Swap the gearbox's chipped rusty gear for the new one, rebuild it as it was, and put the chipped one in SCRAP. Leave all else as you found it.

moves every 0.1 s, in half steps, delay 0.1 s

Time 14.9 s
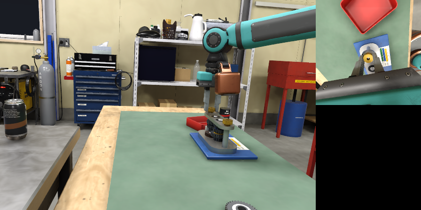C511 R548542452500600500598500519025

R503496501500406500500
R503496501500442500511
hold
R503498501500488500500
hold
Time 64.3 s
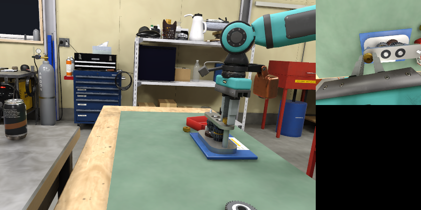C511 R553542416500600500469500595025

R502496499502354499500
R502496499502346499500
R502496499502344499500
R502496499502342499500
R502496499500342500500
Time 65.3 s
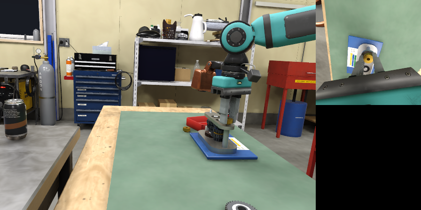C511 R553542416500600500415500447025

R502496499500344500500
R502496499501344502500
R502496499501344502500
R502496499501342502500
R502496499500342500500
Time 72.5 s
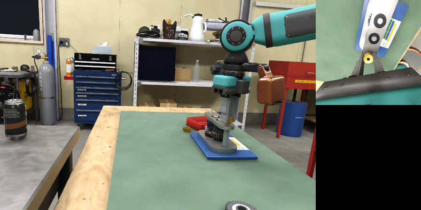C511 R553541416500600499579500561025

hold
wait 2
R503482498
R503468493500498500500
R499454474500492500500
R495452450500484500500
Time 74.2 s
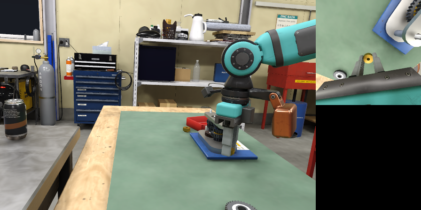C511 R549558391500600500559500581025

R503540498
R502520499500500500515
hold
R503500501
hold
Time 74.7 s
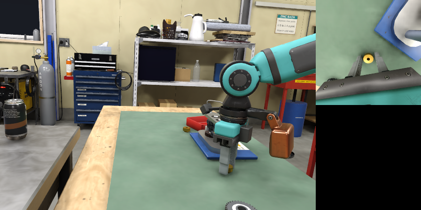C511 R549567391500600499559500581040

hold
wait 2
R502480499
R502458499
R503420501
R503386505500502500503
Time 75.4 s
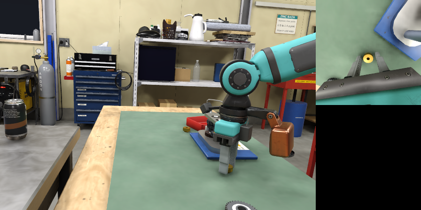C511 R549565391500600499559500581040

R503364522500512500500
R504360545500526500504
R505380582500546500500
R507408614500562500505
R508442640500576500500
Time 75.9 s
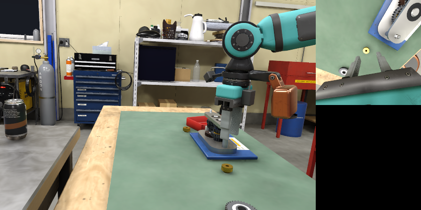C511 R549543396500600499566500575047

R510470653500582500505
R511492655503584501500
R511506647503580501500
R509516620503566501500
R507522585502548499500
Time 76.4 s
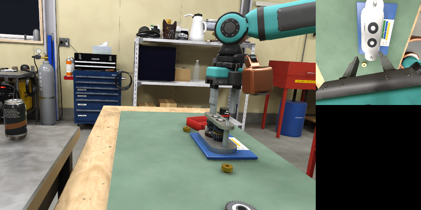C511 R550537423500600499594500533057

R504518548
R503512522
R503504508501504502500
hold
hold
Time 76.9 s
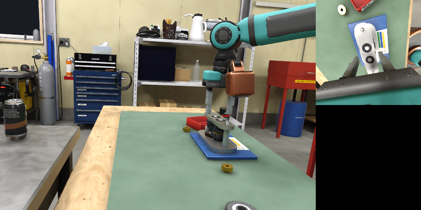C511 R551540434501600500599499513057

hold
R502508499
R502518499
R503528501
R503532501
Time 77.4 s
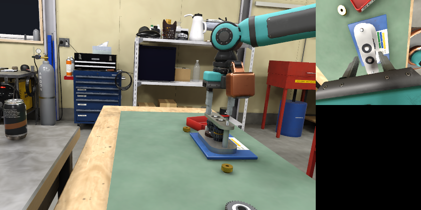C511 R551541434500600500599500513057

R503526501
hold
hold
hold
R503498498500500500460
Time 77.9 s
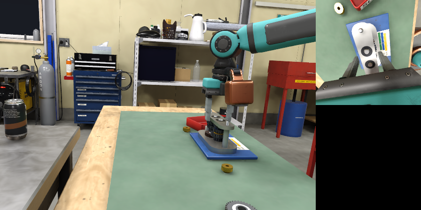C511 R551546434500600500599500513057

R503498498500500500460
R503498498500500500460
R502498499500500500490
R502498499500500500490
R502498499500500500490
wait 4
R503482501
R502462499
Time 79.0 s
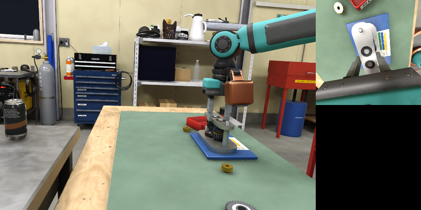C511 R551546434500600500599500513044

R500428500
R493404497
R467406494
R436424491
R399454486
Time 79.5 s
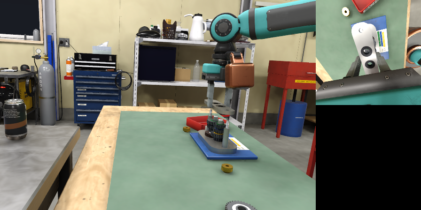C511 R548533433500600500599500513044

R372476483
R356488480
R350496478
R350510478
R357528478
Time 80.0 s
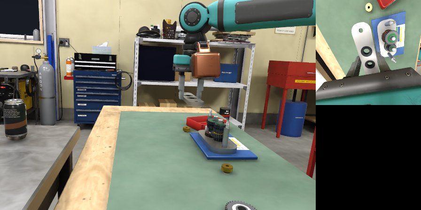C511 R524530430501600500599499513043

R374558482
R398588485
R433618490
R461634493
R483638497
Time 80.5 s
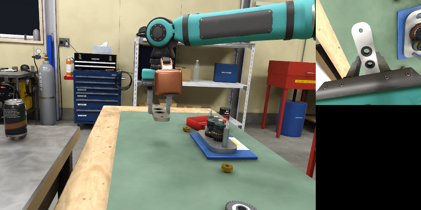C511 R502544428500600500599500513043

R496628498
R502604499
R503574498
R503542498
R503520501500500500514
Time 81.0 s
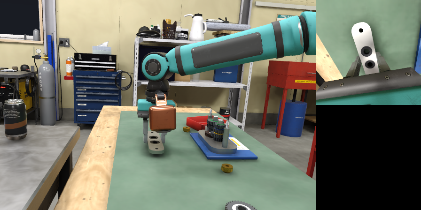C511 R501565427500600500599500513043

hold
R503500501
hold
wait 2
R502480499
R504458499
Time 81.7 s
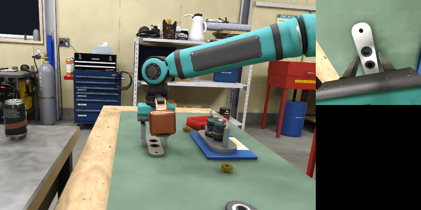C511 R501567428500600500599500513057

R507418500
R517384503
R540366509
R572370517500500500503
R606398525
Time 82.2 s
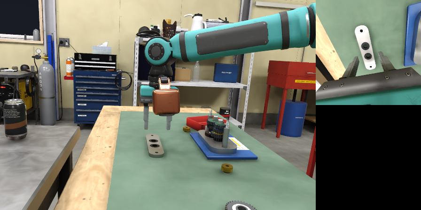C511 R504551428500600500599500513057

R634430530
R651462533
R660480536500500500503
R660490536
R655496535
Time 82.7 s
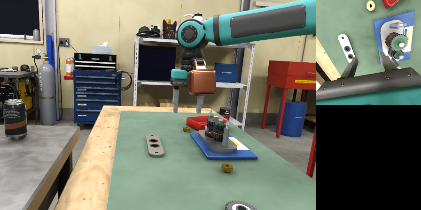C511 R529540434500600500599500513063

R631498529
R599498522
R562498513
hold
hold
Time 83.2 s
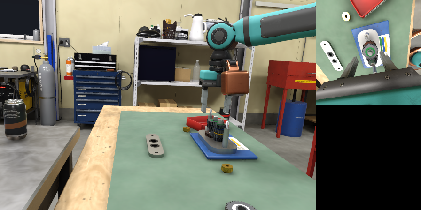C511 R548540439500600499599500513063

hold
hold
R504516499
R503534498
R502550499
R502554499
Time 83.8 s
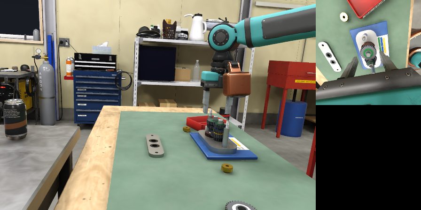C511 R550542439500600500599500513063

R502540499
hold
hold
R503500501
hold
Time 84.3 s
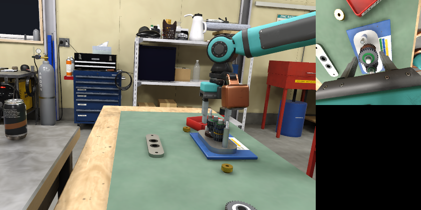C511 R550549439500600500599500513063

R503498501500500500460
R502498499500500500460
R502498499500500500460
R502496499500500500490
R502496499500500500490
R502496499500500500490
hold
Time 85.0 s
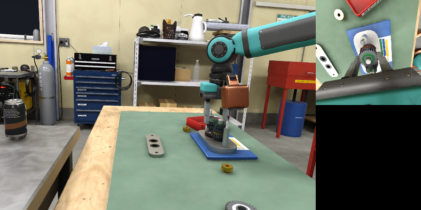C511 R550550439500600500599500513050

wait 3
R503482498
R502462499
R502428499
R496404498
R472406495
R442424489
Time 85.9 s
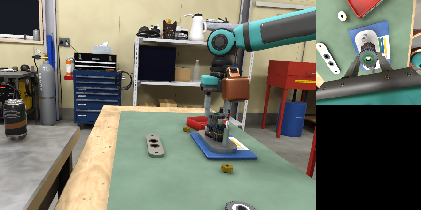C511 R550542439501600500599499513050

R407458484
R381492482
R377532479
R386570481
R417604484
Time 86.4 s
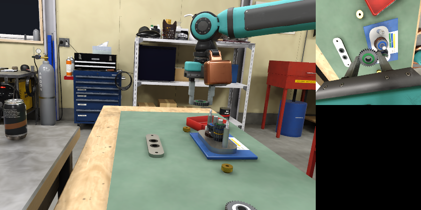C511 R534535437501600500599499513050

R444624489
R474632494
R489626495
R498602497
R502574499
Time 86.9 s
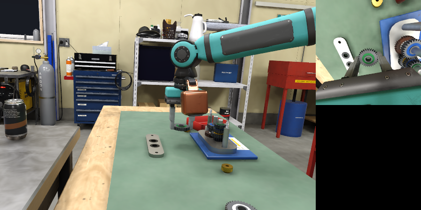C511 R522557435501600500599499513050

R502544499
R503522501501500502514
hold
hold
hold
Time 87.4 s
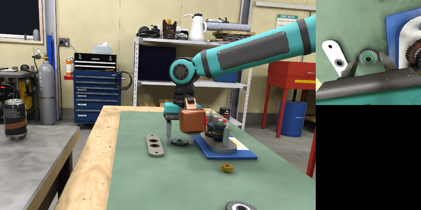C511 R522567435500600500599500513064

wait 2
R503484498
R503464498
R506430498
R511400498500500500496
R527380494
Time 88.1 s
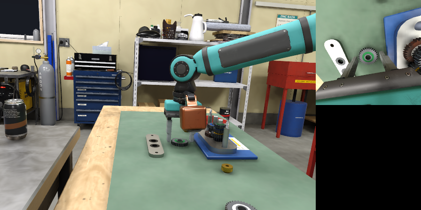C511 R522564435500600500599500513064

R548374489500500500493
R581392484
R606416479500500500494
R626446475
R627468474500500500497
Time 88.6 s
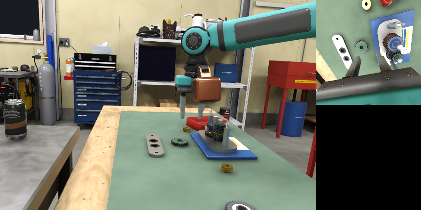C511 R529545433500600500599500513046

R611486478
R584494484
R551498490
R527498494
hold
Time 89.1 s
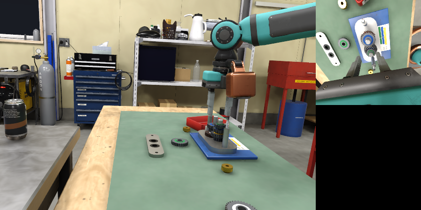C511 R550540429500600500599500513043

hold
hold
hold
R502516499
R502534499
R502550499
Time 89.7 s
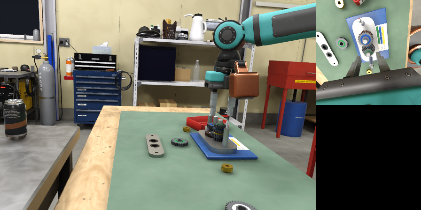C511 R551540429500600500599500513043

R503554501
R503540501
R504524499
hold
R503502498
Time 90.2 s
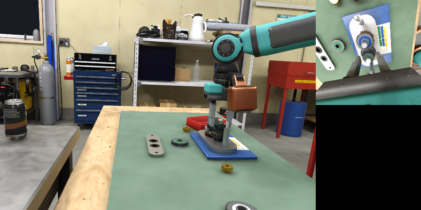C511 R551549429500600500599500513043

hold
R502498499500500500460
R502498499500500500460
R502498499500500500460
R502498499500500500490
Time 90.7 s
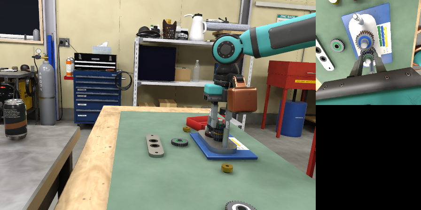C511 R551550429500600500599500513028

R503498501500500500490
R503498501500500500490
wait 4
R502482499
R502462499
R502428499
R495404496
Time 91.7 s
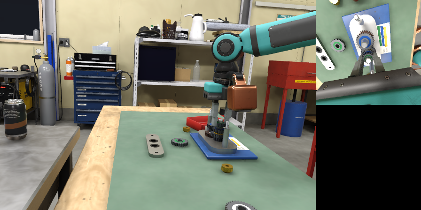C511 R551547429500600500599500513028

R472404487
R443424476
R410460464
R386494457
R381532453
